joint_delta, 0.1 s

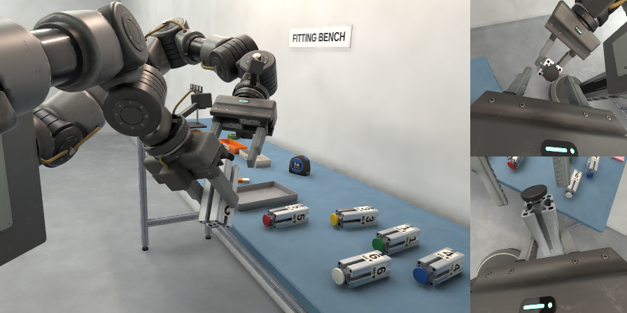R joints 112 -8 -80 94 -69 -6 -68, 467 201 194, 33 52 -79, 94 -17 28, 40. L joints -25 123 29 112 -14 53 -90, 461 260 251, 3 -80 -60, -100 -6 4, 66. Torso joints 583. Camera 692 -336 419, -34 91 -26, 94 35 2

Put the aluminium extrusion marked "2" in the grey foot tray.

R500500500500501499500490 L434452566485490521800500
